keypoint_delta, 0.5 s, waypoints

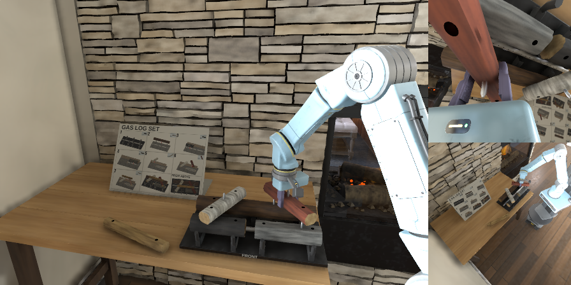R 201 472 771, 0 100 0, -92 0 -40, 43. Base. Camera 615, -1 33 94, 100 2 0

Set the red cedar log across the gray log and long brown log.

R502510500488500497506499505 B500500500
